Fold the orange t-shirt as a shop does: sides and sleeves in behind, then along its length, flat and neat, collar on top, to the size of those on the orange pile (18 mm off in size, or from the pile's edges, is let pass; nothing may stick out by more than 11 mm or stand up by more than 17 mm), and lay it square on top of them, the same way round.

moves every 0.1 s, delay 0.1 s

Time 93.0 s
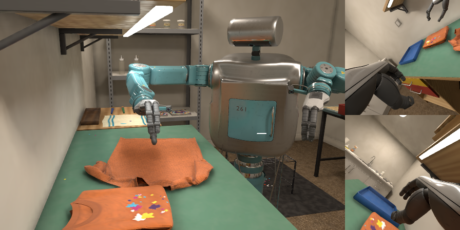C514 R494559424514568428505427432046t515517624i521577625m504577625e470534544 L601566439488597478547526585046t515484624i521423625m504422625e692538471

R526481505494514491500e503524495
R521489511501515492500e504524496
R517499519507514494500e504524497
R515508526512512497500e504523499
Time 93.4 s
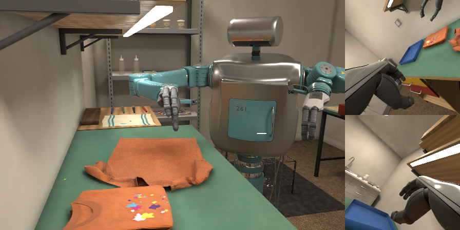C514 R505549425507559419483421441046t515516624i521577625m504577625e471544542 L601566439488597478547526585046t515484624i521423625m504422625e692538471

R514515532517509499500e504523500
R513518536520506501500e504521501
R513521540521502502500e504519502
R512520540521499504500e504517503 Le501496501
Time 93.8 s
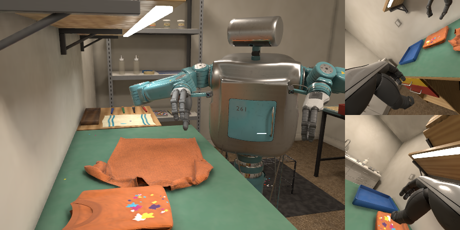C514 R512555439498576435472437428046t515516624i521577625m504577625e473553542 L601566439488597478547526585046t515484624i521423625m504422625e692539471

R510518539519497505500e504515503
R508515535516496505500e503513503
R506512529514496504500e502510502
R504508521510496504500e502506501
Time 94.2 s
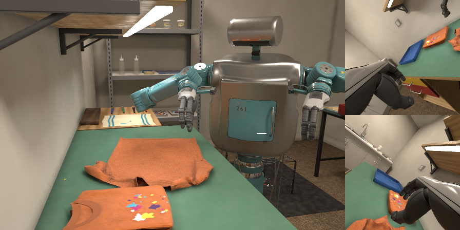C514 R516564456495590457478457412046t515516624i521577625m504577625e474560544 L601566439488597478547526585046t515484624i521423625m504422625e692538471

R502504512506498502500e501503501
R501502505e501502500
R500501501501500500500
hold
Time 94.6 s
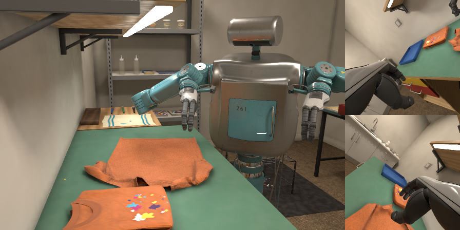C514 R518566463494594466482466408046t515516624i521577625m504577625e475562545 L601566439488597477547526585046t515484624i521423625m504422625e692538471

hold
R492500498501500500500
R485502498502499500500
R480503498503498500500
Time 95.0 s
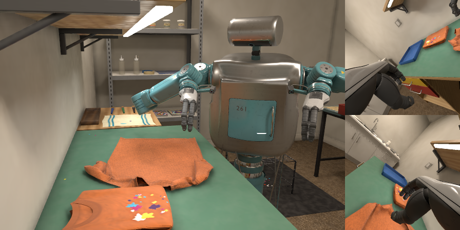C514 R516566463494594467483467407046t515516624i521577625m504577625e475562545 L601566439488597478547526585046t515484624i521423625m504422625e692538471

R478503497504498500500
R477504497505499499500
R476505497505499499500
R475506496505498500500
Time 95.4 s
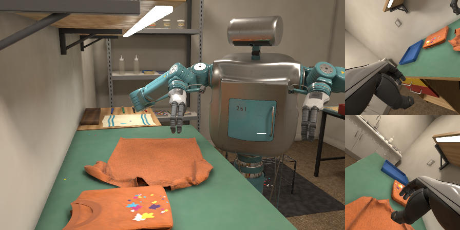C514 R507568462495596473485472405046t515516624i521577625m504577625e472560550 L601566439487597478547526585046t515484624i521423625m504422625e692538471

R474506496505497500500
R473507496506498500500
R473508496506498499500
R474509495506497499500
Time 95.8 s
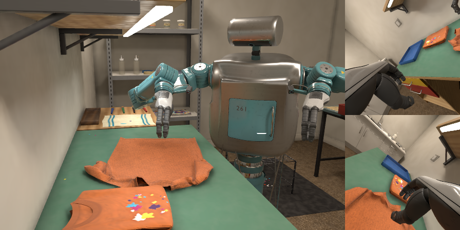C514 R496571461496598481488481403046t515516624i521577625m504577625e470558553 L601566439487597478547526585046t515484624i521423625m504422625e692538471

R474509494507497500500
R475510494507498500500
R477511494507498500500
R478512494507497500500
